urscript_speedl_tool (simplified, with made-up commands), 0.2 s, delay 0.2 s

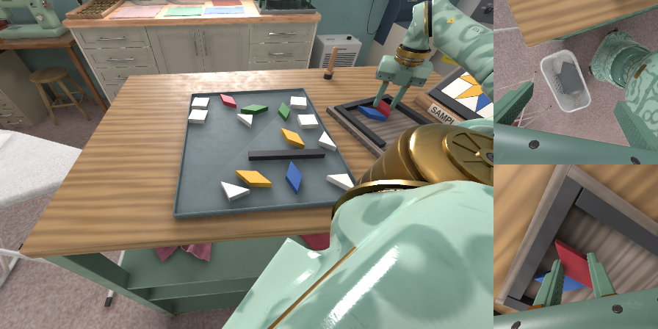R 404 336 542, 1 100 0, 90 -1 -43, 32. L -274 150 51, 0 100 1, 91 0 -43, 110. Base. Head -50 48. Camera 1310, 0 74 67, 100 0 0

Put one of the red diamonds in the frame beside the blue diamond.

right: speedl(in_tool([-0.001, -0.001, 0.020, 0.00, 0.00, 0.00]), a=5)
right: rq_move(255)
left: speedl(in_tool([0.000, 0.000, 0.000, 0.00, 0.00, 0.00]), a=5)
left: rq_move(0)
set_base([0.000, 0.000, 0.00])
set_head([0.00, 0.00])
